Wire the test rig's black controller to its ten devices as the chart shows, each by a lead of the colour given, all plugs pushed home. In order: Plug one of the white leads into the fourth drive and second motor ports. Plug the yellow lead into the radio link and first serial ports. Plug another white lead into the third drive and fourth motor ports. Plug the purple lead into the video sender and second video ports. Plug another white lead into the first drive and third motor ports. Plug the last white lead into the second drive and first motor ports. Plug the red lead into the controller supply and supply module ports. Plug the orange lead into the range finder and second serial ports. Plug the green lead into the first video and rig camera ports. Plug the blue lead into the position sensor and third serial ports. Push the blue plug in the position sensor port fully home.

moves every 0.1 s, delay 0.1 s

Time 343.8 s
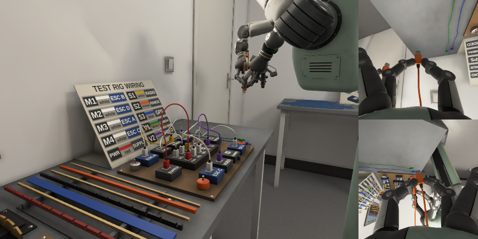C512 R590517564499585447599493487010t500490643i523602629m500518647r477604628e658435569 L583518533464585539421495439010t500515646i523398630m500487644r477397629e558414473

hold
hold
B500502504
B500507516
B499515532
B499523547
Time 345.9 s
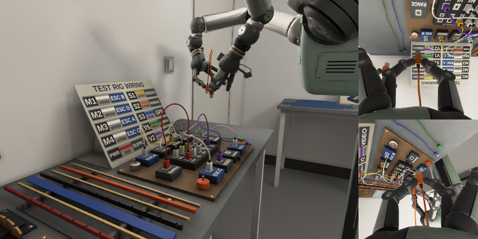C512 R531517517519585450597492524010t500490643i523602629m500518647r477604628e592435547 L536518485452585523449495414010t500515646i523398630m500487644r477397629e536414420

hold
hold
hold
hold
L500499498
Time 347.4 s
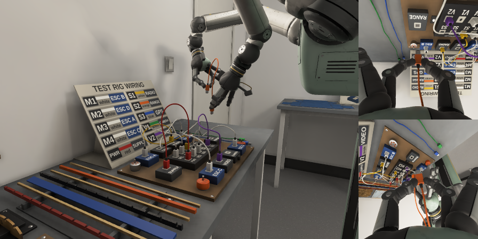C512 R532517516519585450597493524010t500490643i523602629m500518647r477604628e593435547 L537540484452584523448494415010t500515646i523398630m500487644r477397629e533430432

L500535498e488538511
L501529498e490532508
L501522498
L501514499
hold
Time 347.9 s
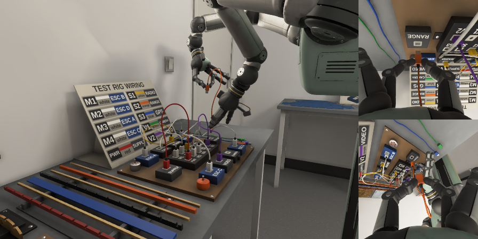C512 R532517516519585450597493524010t500490643i523602629m500518647r477604628e593435547 L537555484452585523449494414010t500515646i523398630m500487644r477397629e530443436

hold
L500499498
hold
hold
hold
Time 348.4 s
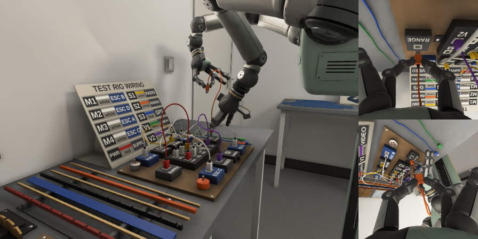C512 R532517516519585450597493524010t500490643i523602629m500518647r477604628e593435547 L537557484452584523449494414010t500515646i523398630m500487644r477397629e530445437

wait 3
L500503499501500499500
L500508499e490513497
L500508499e489516497
L500507499e492514498
L500505499
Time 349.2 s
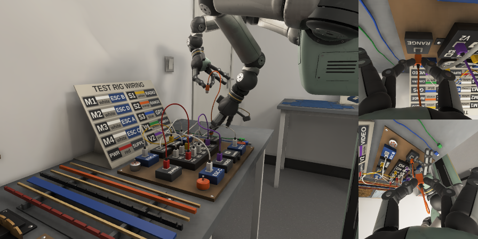C512 R532517516519585450597493524010t500490643i523602629m500518647r477604628e593435547 L537560484453585524449495414010t500515646i523398630m500487644r477397629e527449436

L501503499
L501502499
hold
hold
hold
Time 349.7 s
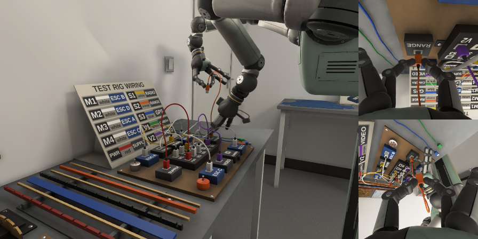C512 R532517516519585450597493524010t500490643i523602629m500518647r477604628e593435547 L536561484452585524449495414010t500515646i523398630m500487644r477397629e527451436

hold
hold
hold
Lt500488495i500501501m500510497r500503502
L500502498t500478489i500504503m500525489r500506505
L500503498501500499500t500469482i500507506m500536478r500506505
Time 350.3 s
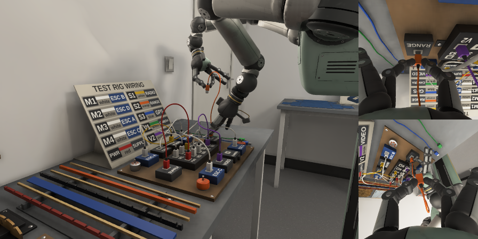C512 R532517516519585450597493524010t500490643i523602629m500518647r477604628e593435547 L536561484452585524449495414010t500514645i523399631m500486644r477400631e527451436

L500505498i500506505m500537477r500506505
L500506499t500471483i500506505r500506505
L500506499i500507505r500507505
L499507499501500499500r500507504
R500500499 L499508500t500472484i500504503r500507504
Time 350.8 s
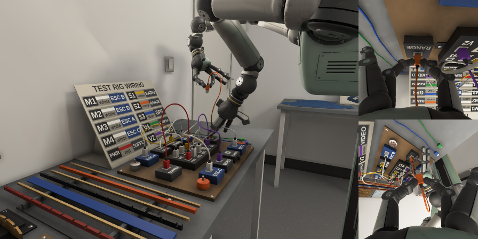C512 R532517516519585450597493524010t500490643i523602629m500518647r477604628e593435547 L536563484453585525449497414009t500512644i523409639m500486644r477410639e526452436

L499510500i500504503r500507504
L499509500r500507504e494513498
Li500501500r500507504
hold
hold
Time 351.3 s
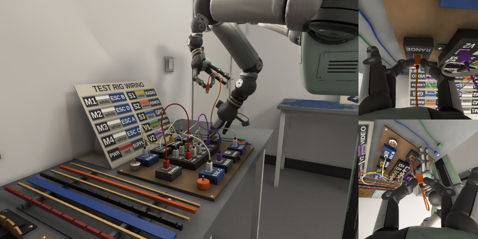C512 R532517516519585450597493524010t500490643i523602629m500518647r477604628e592435547 L536564484453585525449497414009t500512644i523414642m500486644r477419644e524455435

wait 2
L500506500t500475486i500494496m500534481r500499499
L500503500t500488494i500493496m500520492r500489494
L500502500t500503500i500487491m500501501r500481488
L499500500t500508501i500483487m500494503r500481488
L499499499t500508501i500488490m500493503r500488491
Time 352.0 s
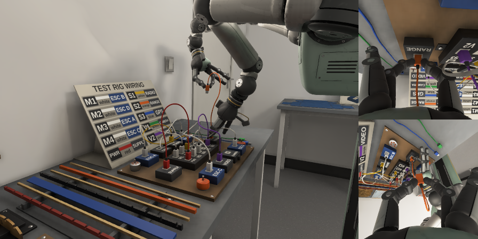C512 R532517516519585450597492524010t500490643i523602629m500518647r477604628e592435547 L536564484454585525449497414012t500515644i523408638m500485645r477407637e524455435

L500497499t500508501i500494495m500493502r500493494
L502492498501501500500t500504500i500497497m500497500
L504486497t500501500m500500499
L504477497r500497497
L504468497m500501500r500497497
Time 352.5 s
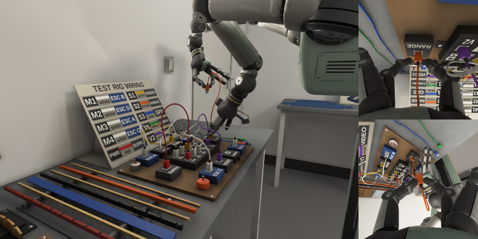C512 R532517516519585450597493524010t500490643i523602629m500518647r477604628e593435547 L536561484454585526448498415026t500523645i523399631m500479647r477400631e524453434

L503459497e505464491
L503454497i500497498e513452490
R501499496 L506451495e518448487
R499499493500498500500 L511452492i500496497e517453484
R496499485500494500500 L516457487499499499500i500498498e519456483
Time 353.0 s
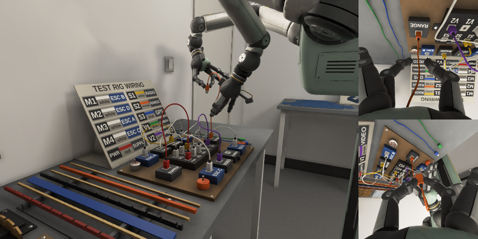C512 R532517516519584450597492524010t500490643i523602629m500518647r477604628e593435547 L538539483454585526448498415024t500522645i523400631m500480647r477400631e528432429

R492500475501491500500 L518464481498499497500e513465481
R487500464501486499500 L513472473497500494500i500499499e495477472
R484500455501482499500 L504481467495500490500
R482501448501480499500 L490489460493500485500i500497497
R482501447501480499500 L480495455492501481500
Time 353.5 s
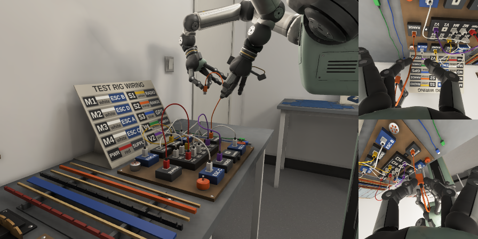C512 R526517502530585456589491544010t500490643i523602629m500518647r477604628e578432536 L545521472461589522448499415024t500522645i523399631m500480647r477400631e529415414

R483501447502480499500 L475498453491501479500
R483500447502480500500 L474499453490500478500e463520428
R484501449501480500500 L473499454489500478500e474520434
R486504451501480500500 L473499454489500478500e482520442
R488512459501484500500 L473500455490500479500e488518454
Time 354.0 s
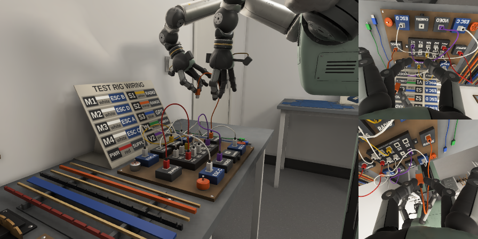C512 R515518471547585475563488577010t500490643i523602629m500518647r477604628e555430495 L531520444502600504447505415024t500522645i523400631m500480647r477400631e506425371

R491520469501488500500 L474500458490499480500e493514467
R495532481500492500500 L478500466491499483500
R499541492499496500500 L484500475493499487500
R501547498 L492500487496500493500
R502548500500500501500
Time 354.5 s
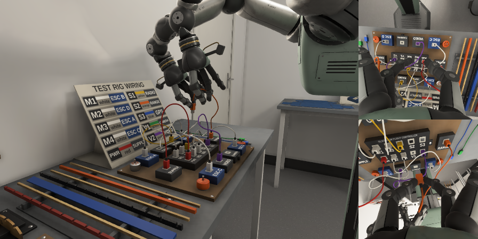C512 R511532459551585485549487586010t500490643i523602629m500518647r477604628e549439483 L519520425532594491450509414024t500522645i523400631m500480647r477400631e504429360

R502545500 L501499500
R502539500
R502530500
R501521500
R501510500
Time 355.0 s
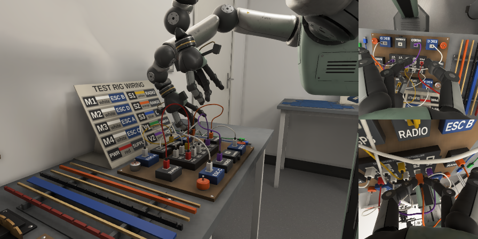C512 R511555459551585485549486586010t500490643i523602629m500518647r477604628e545454483 L519520424534594490450508414024t500522645i523400631m500480647r477400631e504430360

R502502501
R502499501
hold
hold
hold
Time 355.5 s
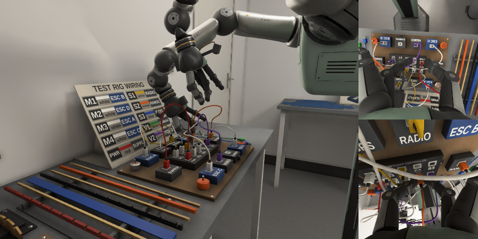C512 R511558459550585485549487586010t500490643i523602629m500518647r477604628e545456483 L519520424533594489450508414024t500522645i523400631m500480647r477400631e504430360

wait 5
R502499502 L502500501
L503500502
hold
hold
L501499500
R502500501
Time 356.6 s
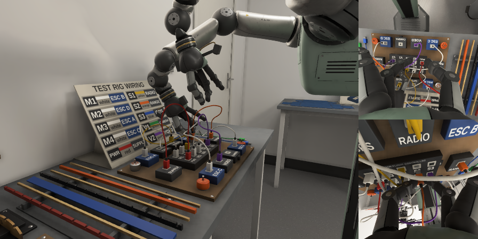C512 R511558459550585485549487586010t500490643i523602629m500518647r477604628e545456484 L519520424533594489450508414024t500522645i523400631m500480647r477400631e504430360

R502503501498500501500
R502507502497499501500
R502508502498499501500
R502506500499500501500
R503505499
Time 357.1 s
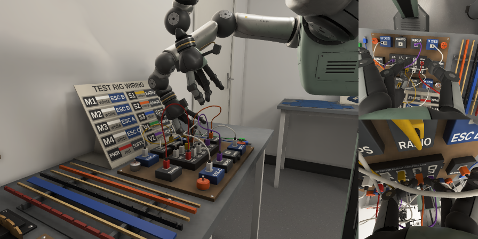C512 R511561460549585483548490587010t500490643i523602629m500518647r477604628e545458486 L519520424533594489450508414024t500522645i523400631m500480647r477400631e504430360

R503504500
hold
hold
hold
hold
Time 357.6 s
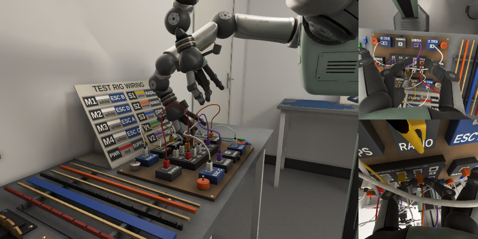C512 R511562459549585482549490587010t500490642i523602629m500518647r477604628e545458486 L519520424533594490450508414024t500522645i523400631m500480647r477400631e504430360

R502501500
hold
hold
Rt500499501m500493498r500499502
Rt500510496i500496503m500476490r500497503
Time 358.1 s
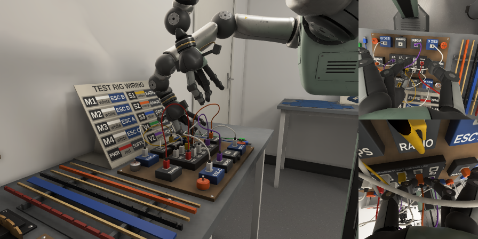C512 R511562459549585482549490587010t500490642i523602629m500518646r477604628e545459486 L519520424533594489450508414024t500522645i523400631m500480647r477400631e504430360

R502502501t500520489i500494505m500462478r500494505
Rt500524486i500494505m500458474r500494505
Ri500494505r500494505
R503503500499500500500t500524486i500494505r500494505
R503504500i500493505r500494505
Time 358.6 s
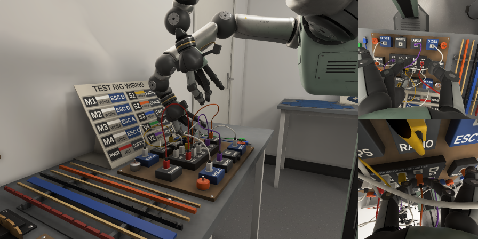C512 R511562459549585482549491587009t500490643i523594636m500517646r477596635e544459486 L519520424533594490450508414024t500522645i523400631m500480647r477400631e504430360

R503506500499500501500i500493504r500493504
R503508500499500501500i500496503r500493504
R504510500499500501500i500495503r500493504
R504512499498500501500i500495503r500493504
R505513499i500498501r500493504
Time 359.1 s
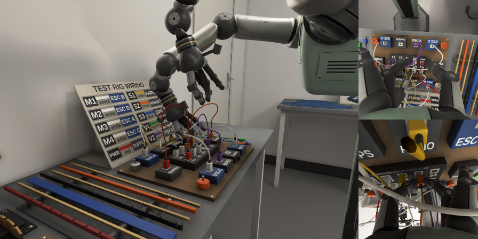C512 R511563459548586481549493587009t500491642i523587641m500517646r477586641e545459487 L519520424533594490450508414024t500522645i523400631m500480647r477400631e504430360

R504510500i500498501r500493504
R504509499499500501500
hold
hold
Ri500498501
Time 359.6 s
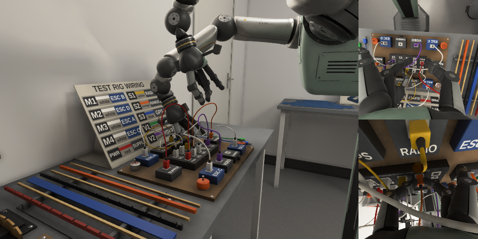C512 R511565459547586479549494587009t500491642i523583643m500517646r477578645e545461489 L519520424533594489450508414024t500522645i523400631m500480647r477400631e504430360

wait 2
R503504500t500520489i500501499m500462478r500502499
R503502500t500509496i500509494m500476489r500511494
R503501500t500495502i500517489m500494499r500518489
R503499499t500490503i500518487m500502501r500516490
R503498499t500490503r500513491
R502497499t500490502r500509493
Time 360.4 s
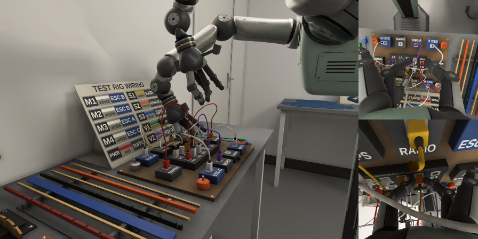C512 R511564459547586479549494587016t500485644i523599632m500518647r477598634e545460490 L519520424533594489450508414024t500522645i523400631m500480647r477400631e504430360

R500493500t500491501i500504496
R497487501t500491501i500504496
R495478503
R493470505
R493461505t500502500
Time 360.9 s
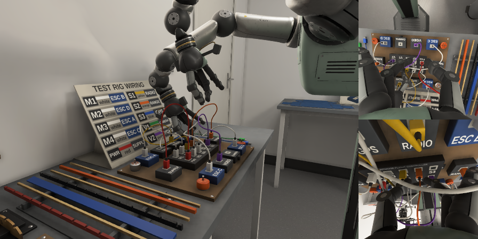C512 R509557460547586479549495587025t500476645i523599632m500518647r477602629e545456490 L519520424533594490450508414024t500522645i523400631m500480647r477400631e504430360

R493454505t500504500
R494449506500500499500e505475485
R495447506e506475484
R496452509501498502500e508473488 L502499500499499500500
R497458515503496505500 L502499501499498499500
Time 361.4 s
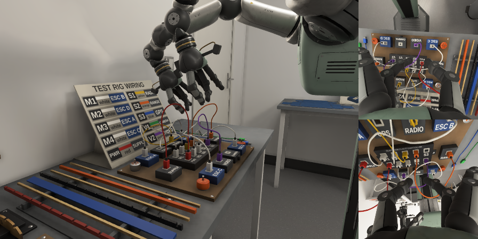C512 R504529464546586480548495588022t500479645i523599632m500518647r477602629e549438484 L519520424534594489450508414024t500522645i523400631m500480647r477400631e504430360

R500470524505494510500 L504498505498495497500
R502480532507492514500 L507498510497491494500
R502490540508489518500 L512497518496488492500
R500496545509487522500e525477544 L516497525495486490500
R496498546508487523500e525486548 L520497532496486491500
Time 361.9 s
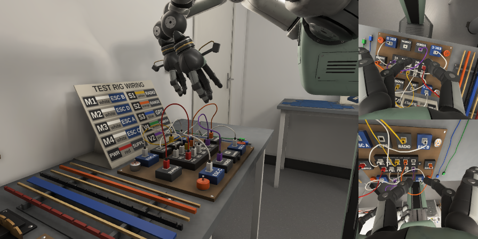C512 R503520482521598498534494594022t500479645i523599632m500518647r477602629e561422499 L524519431546588491467507406024t500522645i523400631m500480647r477400631e501434365

R490498545507488523500e523495547 L522497535497487491500
R483499540506489521500e517504541 L520497532498489493500
R477500535505490518500e511510532 L517498526499492495500
R474500526504493514500e504510518 L510499514500496497500
R476499518503495510500e499511510
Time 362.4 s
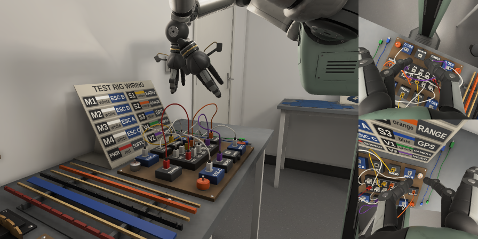C512 R494520502488599509518493598022t500479645i523599632m500518647r477602629e570422517 L533518446557582496484506401024t500522645i523400631m500480647r477400631e499439373

R486499508e497509505
R496499502
hold
hold
hold
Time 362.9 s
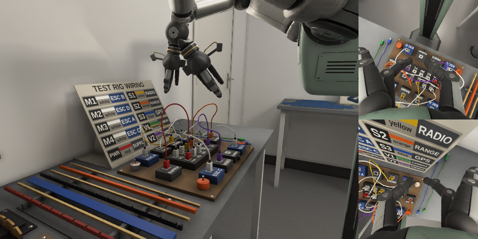C512 R489520505481598510516492598022t500479645i523599632m500518647r477602629e570424520 L533518446558582497485507401024t500522645i523400631m500480647r477400631e499440373

L501500500
hold
R501500498
L501500499
R501499499
hold
R501499500
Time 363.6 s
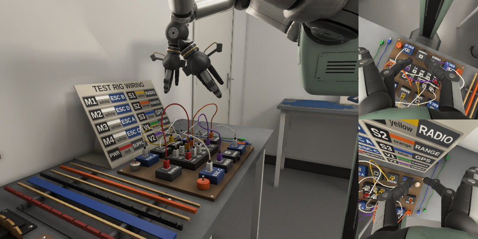C512 R488520505481598510516492598022t500479645i523599632m500518647r477602629e570425520 L533518446558582497485507401024t500522645i523400631m500480647r477400631e499440373

B500499496
B501494485
B502488469
B503482453
B503477442
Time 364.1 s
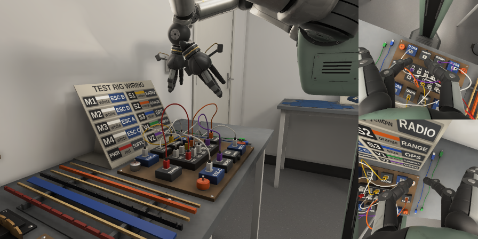C512 R497520520483598513524492597022t500479645i523599632m500518647r477602629e580425528 L536518457557582492476507403024t500522645i523400631m500480647r477400631e497440388

B503474435
B503474432
B502475434
B502477441
B502482451
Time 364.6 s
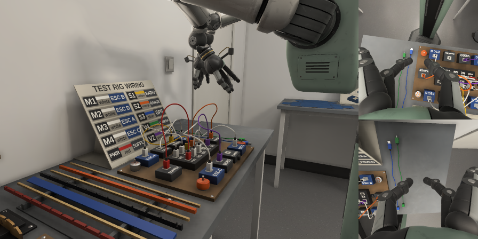C512 R529520557485598515545493589022t500479645i523599632m500518647r477602629e607424545 L553518488554582479456507411024t500522645i523400631m500480647r477400631e498440424

B502487465
B501493482
hold
hold
hold
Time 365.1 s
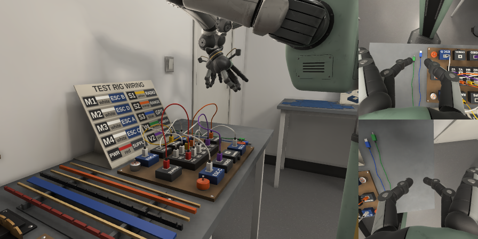C512 R543520569487598517552493585022t500479645i523599632m500518647r477603629e624425552 L561518498552582475448506415024t500522645i523400631m500480647r477400631e501440443

hold
hold
hold
hold
hold
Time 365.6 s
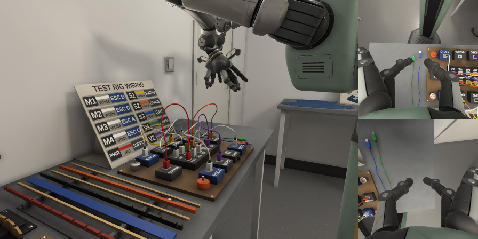C512 R543520569487598517552492585022t500479645i523599632m500518647r477603629e623425551 L561518498552582475448507415024t500522645i523400631m500480647r477400631e501440443

R500501499501500501500 L500501499
R497510501503499504500t500499500m500502500 L500512503498500497500
R493521503505499509500 L500525507497500494500
R489532506507499513500m500501500 L499536510495499491500
R486538506509498516500e505530520 L498543512494499490500
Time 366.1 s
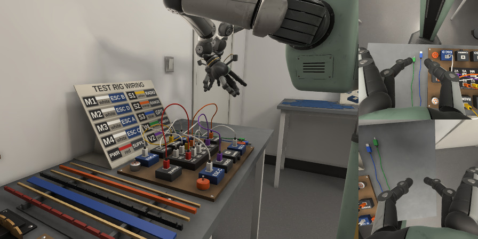C512 R540526570478595522552492585024t500479645i523599632m500520647r477603629e624427554 L560526499557577472449507415024t500522645i523400631m500480647r477400631e501445446

R485541505510498518500e508546527 L497547513494499489500
R485542506510498519500e508552526 L498549513494499489500
R485543507510498519500e505548519 L498549512495499489500
R486541505510498518500e505550515 L498547511495499490500
R488534504509498515500e505548512 L498543508496499493500
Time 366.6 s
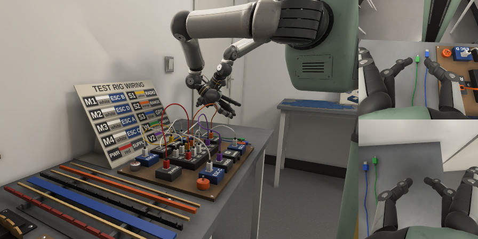C512 R531549575449578537551493586024t500479645i523599632m500520647r477603629e627448565 L559552506572560465451507413024t500522645i523400631m500480647r477400631e507463462

R491527504507499512500e501536506 L499537506498500495500
R495514502504499508500 L500527503499500497500
L501520500
R500498499 L501510498
hold
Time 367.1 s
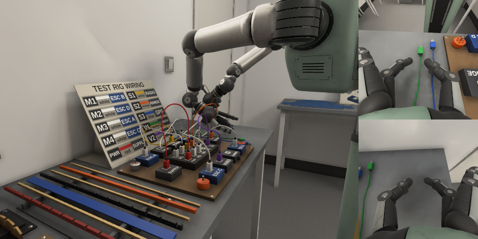C512 R527559576438567542551493586024t500479645i523599632m500520647r477603629e629463568 L559568509576553462452507413024t500522645i523400631m500480647r477400631e517477473

hold
L500499499
hold
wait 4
L501499498
hold
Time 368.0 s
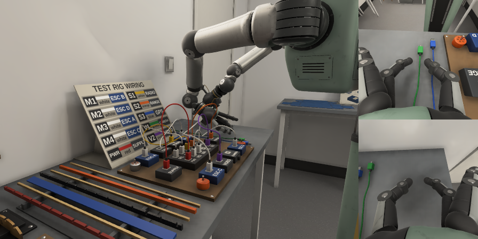C512 R527559576438567542551493586024t500479645i523599632m500520647r477603629e629463568 L559568509576553463452507413024t500522645i523400631m500480647r477400631e517477473

hold
hold
L510502494
L519506488500501500500
L523507486500502500500
L521507487
